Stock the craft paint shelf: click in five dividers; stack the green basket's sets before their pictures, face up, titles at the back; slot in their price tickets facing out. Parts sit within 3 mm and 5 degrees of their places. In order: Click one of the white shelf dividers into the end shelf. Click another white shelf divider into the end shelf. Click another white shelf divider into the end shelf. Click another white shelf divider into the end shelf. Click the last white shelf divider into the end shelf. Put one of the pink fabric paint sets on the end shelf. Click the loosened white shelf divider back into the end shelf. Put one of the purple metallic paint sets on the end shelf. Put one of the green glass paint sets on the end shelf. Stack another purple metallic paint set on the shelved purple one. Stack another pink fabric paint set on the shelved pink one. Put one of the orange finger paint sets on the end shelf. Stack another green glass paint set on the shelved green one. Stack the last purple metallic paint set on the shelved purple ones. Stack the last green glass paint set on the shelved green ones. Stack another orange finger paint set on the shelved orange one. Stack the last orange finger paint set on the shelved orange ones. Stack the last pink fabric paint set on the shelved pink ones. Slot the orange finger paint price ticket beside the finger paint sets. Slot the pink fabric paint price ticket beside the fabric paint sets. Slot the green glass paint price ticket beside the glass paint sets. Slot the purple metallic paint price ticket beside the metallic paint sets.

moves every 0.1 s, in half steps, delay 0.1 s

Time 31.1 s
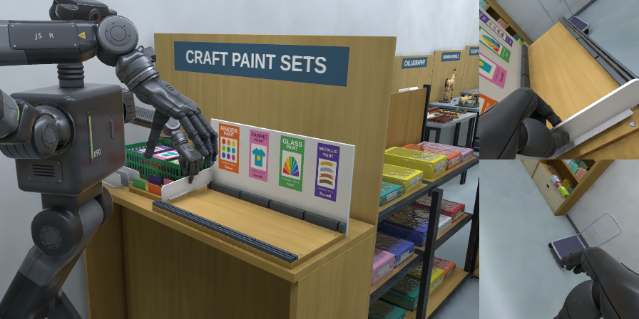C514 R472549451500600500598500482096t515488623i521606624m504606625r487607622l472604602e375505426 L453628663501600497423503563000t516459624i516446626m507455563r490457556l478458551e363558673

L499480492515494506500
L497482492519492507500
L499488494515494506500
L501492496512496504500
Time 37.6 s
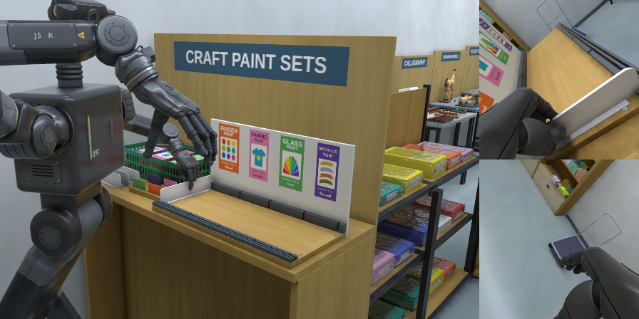C514 R472548451500600500598500482096t515488623i521606624m504606625r487607622l472604602e376505426 L451636666509599492427512568000t516450621i516439626m507455563r490457556l478458551e363564672

L504500501
L502498500
L502498500500500500500t508459466i514557456
hold
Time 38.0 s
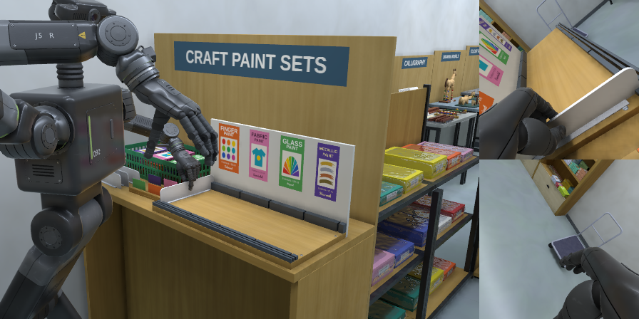C514 R472549451500600500598500482096t515488623i521606624m504606625r487607622l472604602e376505426 L451636666508599491427512568000t516449620i516438626m507455563r490457556l478458551e363563672

hold
hold
L504498499
L502498498
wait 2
Lt509460468i515558455
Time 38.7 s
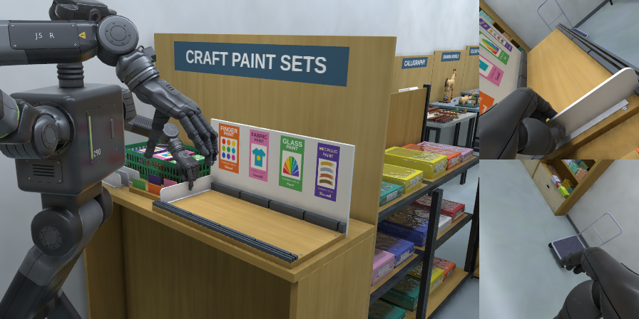C514 R472548452500600500598500482096t515488623i521606624m504606625r487607622l472604602e376505426 L451636666509599491427512568000t516449620i515438626m507455563r490457556l478458551e362564672

Lt505471481i509544476
Lt501493497i502512497
L502498500502500502500t500501500i500499500
Lt500500499i500497500
Lt500500499i499497500
Lt500501499i499498500
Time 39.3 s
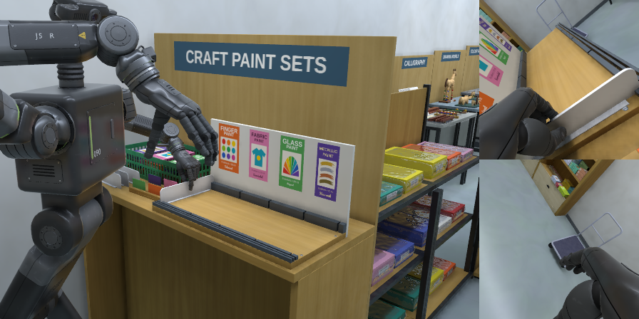C514 R472549451500600500598500482096t515488623i521606624m504606625r487607622l472604602e375505426 L451636666508599492427512568000t515452621i515436626m507455563r490457556l478458551e363563672

Lt500511501i500495499m500500502r500501502l500501501
Lt500515503i500496499m500503504r500503503l500502505
Lt500514503i500499499m500500505r500502506l500501504
Lt500509502i500503500m500500506r500501504l501502504
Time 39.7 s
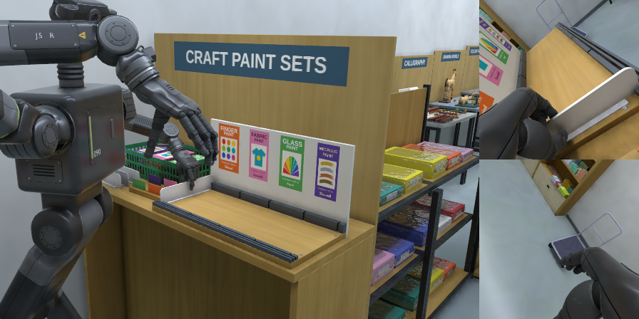C514 R472548452500600500598500482096t515488623i521606624m504606625r487607622l472604602e375505426 L451636666508599492427511568002t515460622i515431626m507456565r490458557l478459552e363563672

Li500505500m500499505l501501504
Lt500503501i500505500m499499505r500499504l501501504
L502496498m499500504
L502490498m499500505
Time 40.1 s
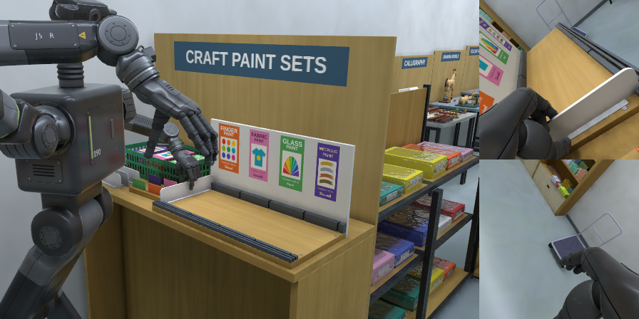C514 R472548452500600500598500482096t515488623i521606624m504606625r487607622l472604602e375505426 L451636666508599492427511568009t515469624i515434626m507456570r490459562l479461558e362563672

L502486500i500503499m500500505r500500502l500500501
L502486500m500500502r500501501
L500484498i500503499
L500476498m500500499r500501501
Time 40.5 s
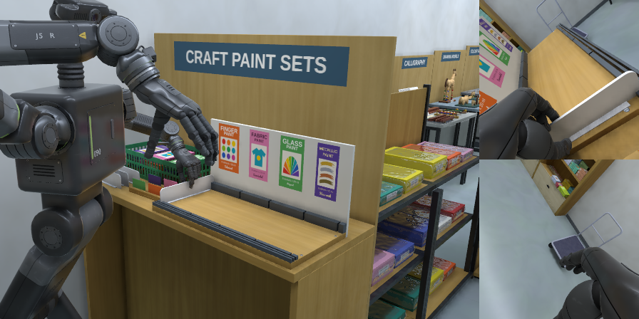C514 R472549452500600500598500482096t515488623i521606624m504606625r487607622l472604602e375505426 L451634666508599492427511568009t515470625i515435626m506456576r490459565l479461559e362562672

L500468502i500503500
L499460506
L497458510500498500500i501504499
L494460515498498500500i501506499
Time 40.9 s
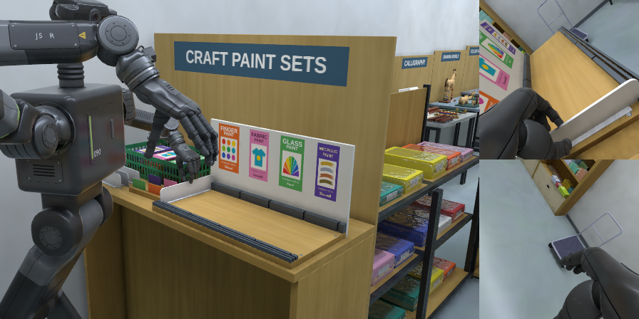C514 R472549452500600500598500482096t515488623i521606624m504606625r487607622l472604602e375505426 L451628666508599492427511568010t515470625i515434626m506456575r490460566l479461560e361560671

L492468517498498500500i500501500
L494478517498498500500i500498500
L494488513
hold
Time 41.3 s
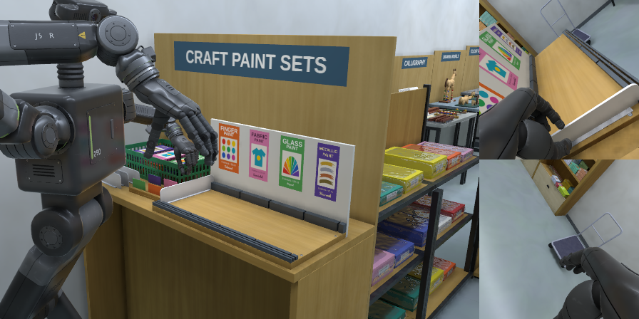C514 R472548452500600500598500482096t515488623i521606624m504606625r487607622l472604602e375505426 L449622670508599491426512566008t515470625i516439625m506456575r490460566l479461560e359558670

hold
hold
B499498501
B493491506
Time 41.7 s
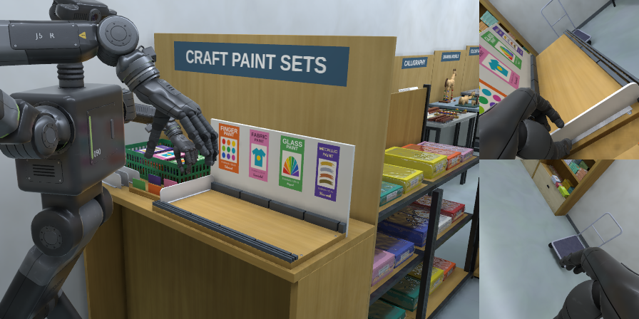C514 R472549452500600500598500482096t515488623i521606624m504606625r487607622l472604602e375505426 L448621671508599491426512566009t515470625i516437625m506456575r490460566l479461560e359558670

B485479515
B476467524
B470459529
B467456531
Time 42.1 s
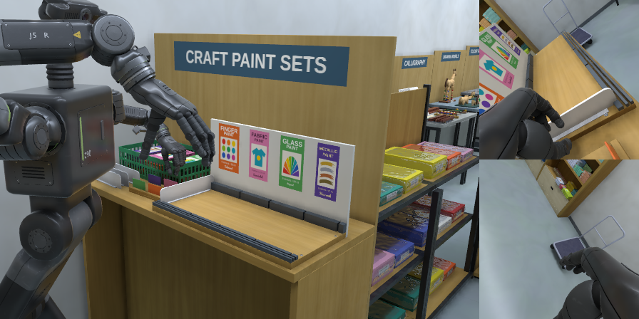C514 R469549448499600500599500487096t515488623i521606624m504606625r487607622l472604602e373506418 L434622665508599491423512562009t515470625i516437625m506456575r490460566l479461560e346558661

B469457531
L505502505 B474463527
B481473520
B490486510
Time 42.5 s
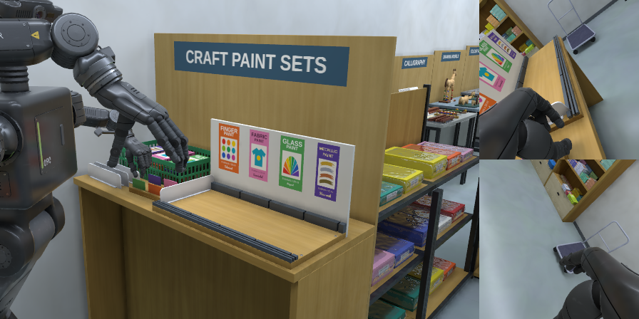C514 R460549437500600500600500496096t515488623i521606624m504606625r487607622l472604602e369505402 L406620651510599492418513555009t515470625i516437625m506456575r490460566l479461560e321558641

hold
hold
hold
L496496497
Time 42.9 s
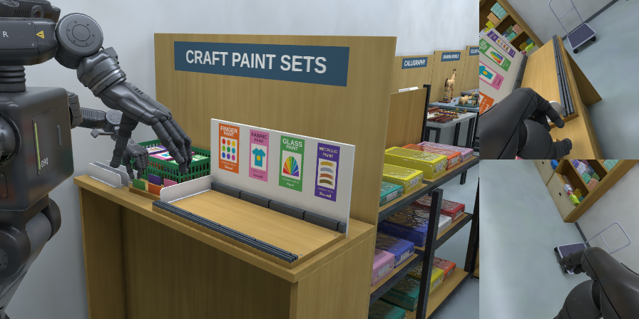C514 R461549439500600500600500496096t515488623i521606624m504606625r487607622l472604602e369504399 L405622652509599492417512555009t515470625i516437625m506456575r490460566l479461560e317558638

hold
hold
hold
hold
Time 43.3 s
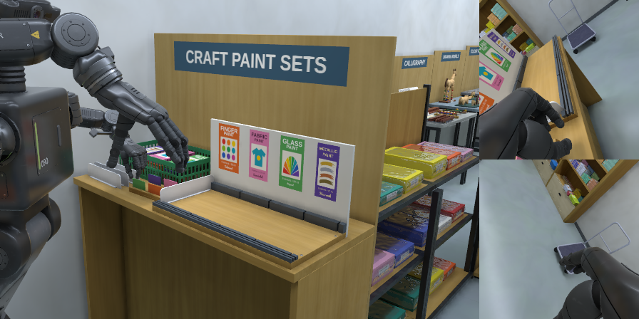C514 R460548437500600500600500496096t515488623i521606624m504606625r487607622l472604602e368505398 L404621651510599492417512555009t515470625i516437625m506456575r490460566l479461560e316558637

hold
hold
L500498500
L495498509500494500500
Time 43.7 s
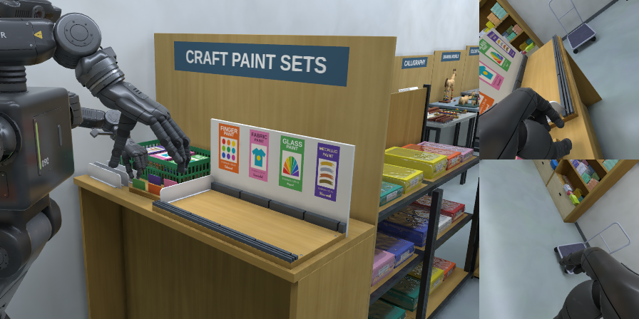C514 R461549438500600500600500496096t515488623i521606624m504606625r487607622l472604602e369505398 L405621651510599492417512555009t515470625i516437625m506456575r490460566l479461560e316558637

L491500523500488500500
L481504548500476500500
L470508573500462500500
L457510597502450502500
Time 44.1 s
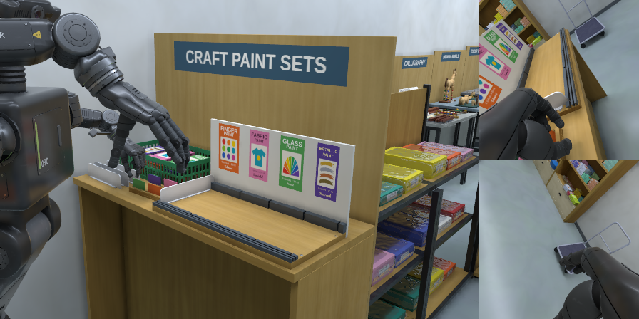C514 R460549438500600500600500496096t515488623i521606624m504606625r487607622l472604602e369505398 L402622658511599493411513545009t515470625i516437625m506456575r490460566l479461560e315558636

L449508608502444502500
L440506615502438500500
L436504614502436500500
L432500612502438500500
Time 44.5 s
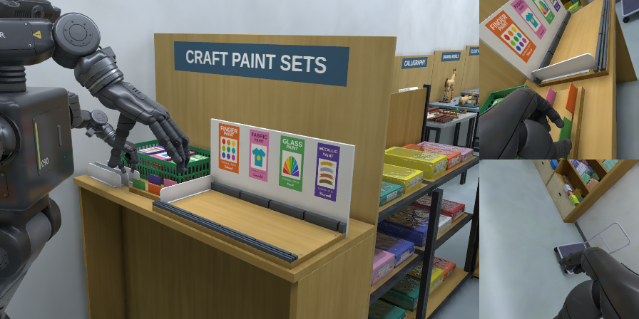C514 R460548438500600500600500496096t515488623i521606624m504606625r487607622l472604602e369505398 L390624680512599498401512507009t515470625i516437625m506456575r490460566l479461560e311559632

L431498608502438500500
L423498603502436500500
L416498598502436502500e496478499
L411502589502436502500
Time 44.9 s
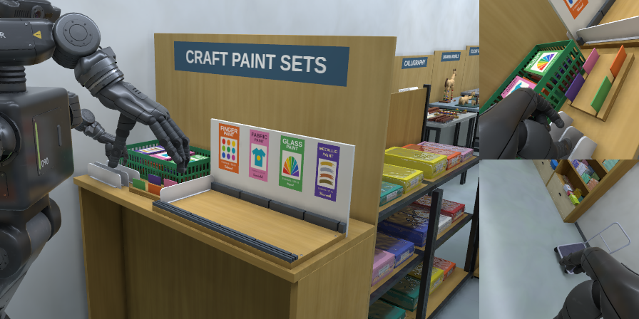C514 R460549438500600500600500496096t515488623i521606624m504606625r487607622l472604602e369505398 L376624701512599503407512464009t515470625i516437625m506456575r490460566l479461560e310558630

L415506575502440502500
L428512557502450502500
L446518541500464502500
L471520522500478502500
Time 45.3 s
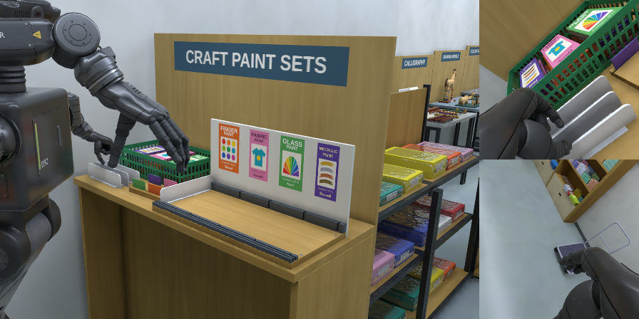C514 R460548438500600500600500496096t515488623i521606624m504606625r487607622l472604602e369505398 L359626716509599507427511433009t515470625i516437625m506456575r490460566l479461560e309554630

L488516511
L498508502
L502502498502500500500
hold
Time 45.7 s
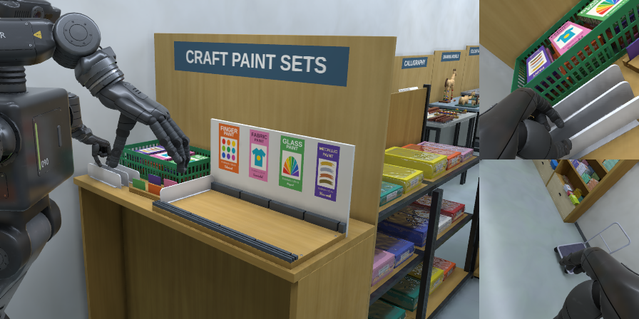C514 R460548438500600500600500496096t515488623i521606624m504606625r487607622l472604602e369505398 L356629718508599508432511428009t515470625i516437625m506456575r490460566l479461560e310555631

hold
hold
hold
L500502498
L501508496
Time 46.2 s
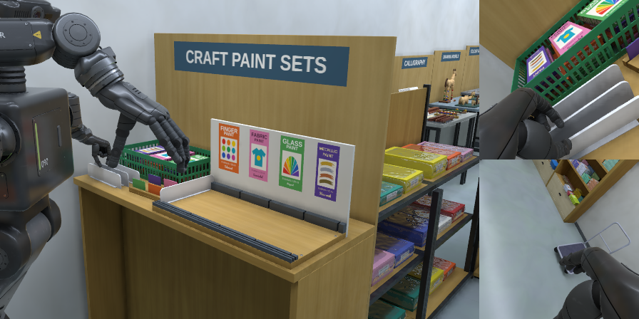C514 R460548438500600500600500496096t515488623i521606624m504606625r487607622l472604602e369505398 L356629718508599508432511428009t515470625i516437625m506456575r490460566l479461560e310555631

L501520496
L503528496500502502500
L502532498
L502532498
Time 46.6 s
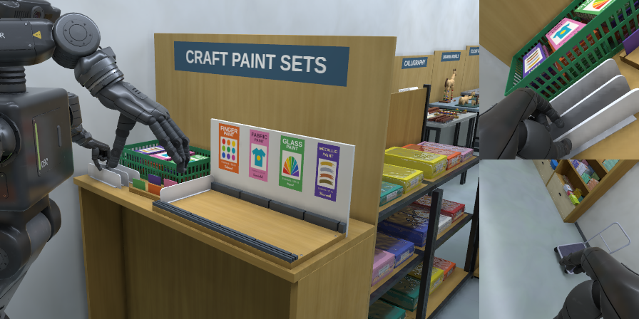C514 R460549438500600500600500496096t515488623i521606624m504606625r487607622l472604602e369505398 L356634718507599508431511428009t515470625i516437625m506456575r490460566l479461560e310558631

L502526498500500500500
L502516498
hold
hold
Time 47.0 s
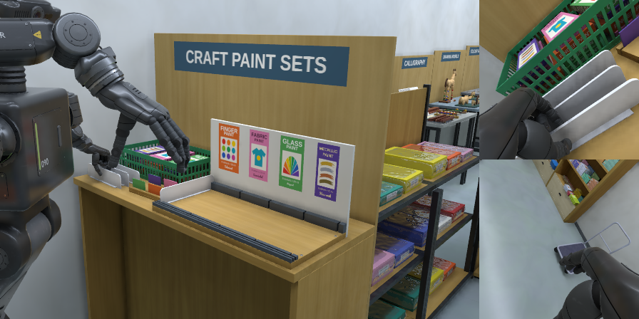C514 R460548438500600500600500496096t515488623i521606624m504606625r487607622l472604602e369505398 L356639718507599508431511428009t515470625i516437625m506456575r490460566l479461560e311562631

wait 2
Lt500496500i500501501
Lt500494500i500503501
Li500504500
Lt500495500i500506500
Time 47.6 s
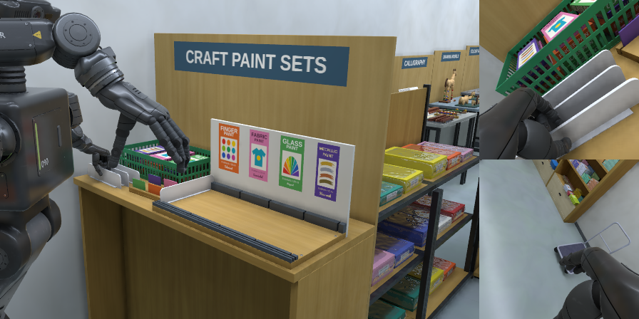C514 R460548438500600500600500496096t515488623i521606624m504606625r487607622l472604602e369505398 L356639718507599508431511428005t515467625i516438626m506456575r490460566l479461560e311563631

Lt500495500i501506500
Lt500495500i501506500
Lt500495500i501507500
Lt500496498i500506498m500501499
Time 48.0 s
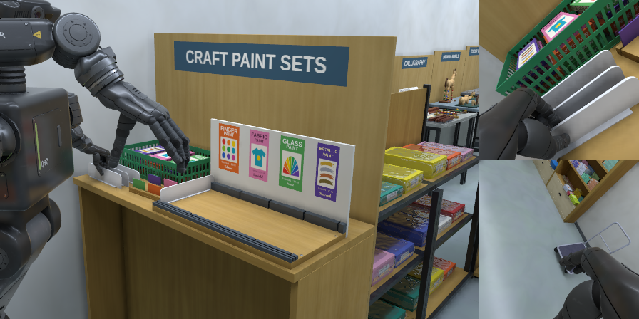C514 R460549438500600500600500496096t515488623i521606624m504606625r487607622l472604602e369505398 L356639718507599508431511428000t515462625i517444626m506456575r490460566l479461560e311563631

Lt501487494i502513494m500501497r500500498l500499498
Lt502478490i503520490r500500497l501500497
Lt503475489i504520489m500500497
Lt503477490i503521490m500500497r500500497l501499497
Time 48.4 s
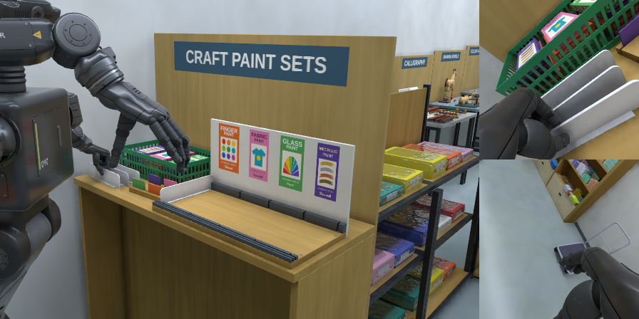C514 R460549438500600500600500496096t515488623i521606624m504606625r487607622l472604602e369505398 L356639718507599508431511428000t515461624i517447626m506457572r490460565l479461558e311563631

Lm500500497r500500497l501500497
Lt503479491m500500497r500500497
Lt504479491m500500497r500500497l500500498
L502494498
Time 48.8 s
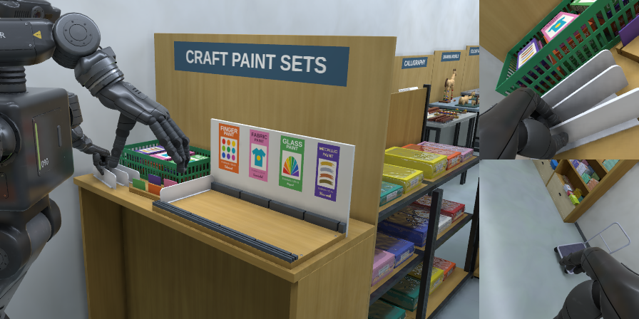C514 R460548438500600500600500496096t515488623i521606624m504606625r487607622l472604602e369505398 L356639718507599508431511428000t514459624i517447625m506457569r491460561l479461554e311563631

L502490498m500500497r500499497l500499498
L502484498
L500478498m500500497e498480502
L500470498m500499498r499499499l500499499e496476499
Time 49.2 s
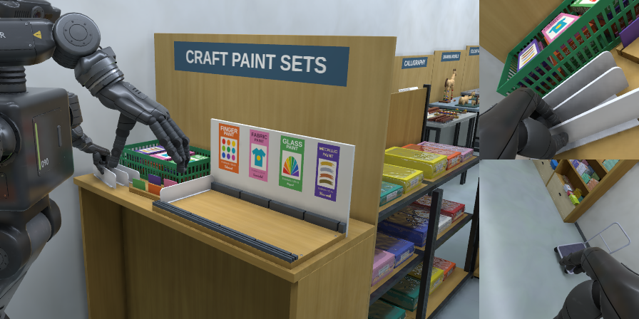C514 R460548438500600500600500496096t515488623i521606624m504606625r487607622l472604602e369505398 L356637718507599508431511428000t514459624i517447625m506457566r491460558l479460552e311562631

L502468498
L502478498
L502488498t505479491m500499499r500499499l500499499
hold
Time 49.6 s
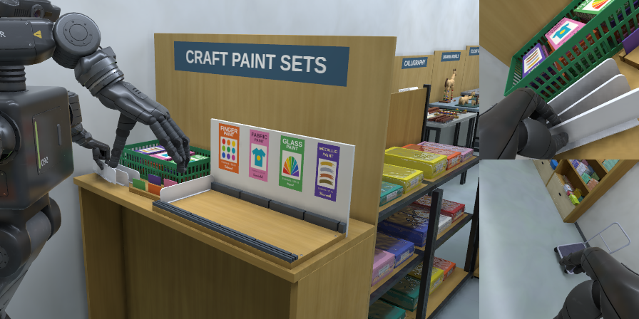C514 R460549438500600500600500496096t515488623i521606624m504606625r487607622l472604602e369504398 L356633718507599508431511428000t514459624i517447625m506456564r490459557l479459552e310557631

hold
Lr500498499
L502492498
L502484498
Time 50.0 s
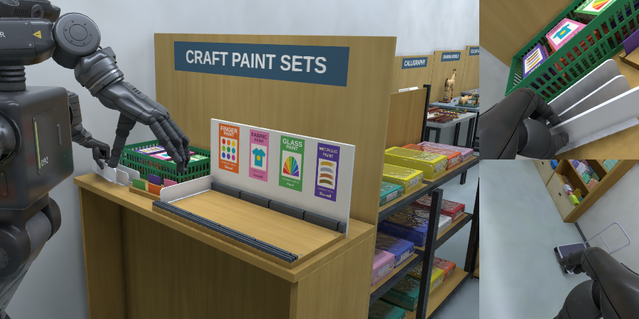C514 R460548438500600500600500496096t515488623i521606624m504606625r487607622l472604602e369505398 L356632718507599508431511428000t515460624i517447625m506455563r490458556l478458551e310557631

L505468495500502500500
L511452491500504500500
L529436480500510502500
L551428467500516502500
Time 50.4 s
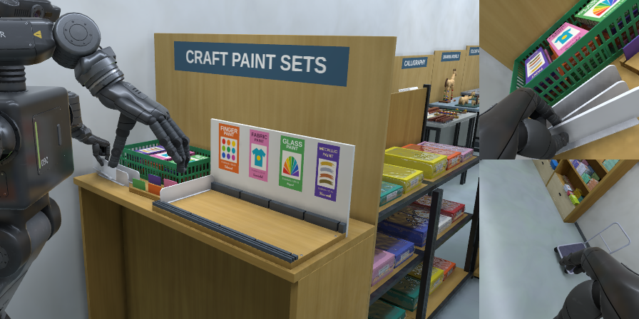C514 R460548438500600500600500496096t515488623i521606624m504606625r487607622l472604602e369505398 L357627717507599508430511429000t515460624i517447625m506455563r490457556l478458551e310554631

L573428451497524504500
L591430440497532504500e508442503
L602434433497536506500
L606436430497538506500
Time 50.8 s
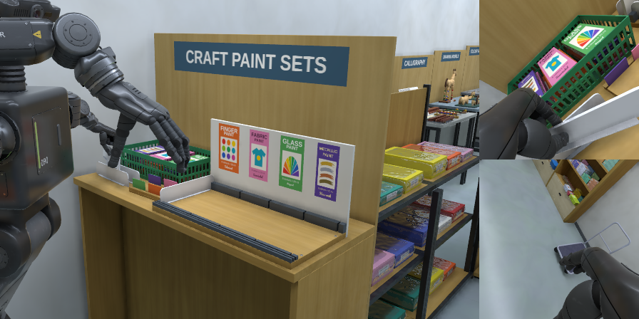C514 R460549438500600500600500496096t515488623i521606624m504606625r487607622l472604602e369505398 L369614709506600506420508441000t515460624i517447625m506455563r490457556l478458551e310542630

L604438429495538505500
L607436428495538503500
L607436428497538504500
L606436430497538504500
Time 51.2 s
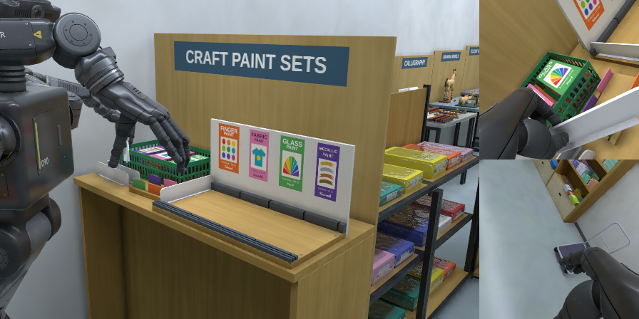C514 R460548438500600500600500496096t515488623i521606624m504606625r487607622l472604602e369505398 L390601695503600502407504463000t515460624i517447625m506455563r490457556l478458551e314533633

L602440433497536504500e541474528
L591446440498530502500
L569460453498524502500
L547470468498516500500
